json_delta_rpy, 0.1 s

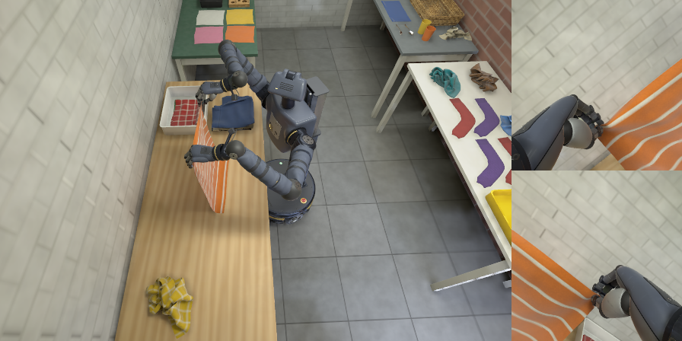R 477 -93 475, 47 -16 -87, 82 -28 50, 0, tips 16 49 121, 22 57 125, 4 53 124, -13 51 122, -28 53 109. L 616 206 475, 43 -25 -87, -75 44 -50, 0, tips 15 -46 122, 22 -58 126, 4 -53 124, -12 -50 122, -27 -52 110. Base. Camera 640 903 1423, -21 -48 -85, -91 41 -1

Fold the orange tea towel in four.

{"right": {"position": {"x": 9.4, "y": -3.5, "z": -8.7}}, "left": {"position": {"x": 9.1, "y": -4.2, "z": -9.2}}}
